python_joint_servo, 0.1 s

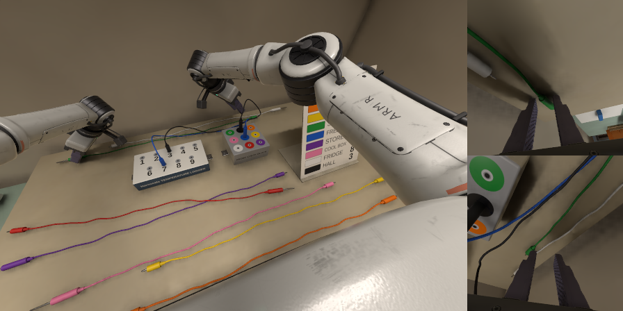R joints 98 2 -124 40 -96 82 -77, 686 -241 921, 26 -55 -80, 90 43 0, 31. L joints 90 13 -123 41 -110 79 -71, 678 372 867, 22 67 -71, -95 30 0, 28. Torso joints 336. Base. Camera 142 -26 1301, 61 -22 -76, -34 -94 0
right.servo_j([1.705, 0.039, -2.163, 0.694, -1.674, 1.427, -1.344])
right.gripper.move(0.031)
left.servo_j([1.570, 0.225, -2.149, 0.718, -1.913, 1.379, -1.241])
left.gripper.move(0.028)
torso.move(0.336)
base.move(0.000, 0.000, 0.000)

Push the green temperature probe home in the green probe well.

right.servo_j([1.703, 0.036, -2.163, 0.689, -1.674, 1.427, -1.347])
left.servo_j([1.567, 0.226, -2.149, 0.714, -1.911, 1.374, -1.243])
left.gripper.move(0.000)
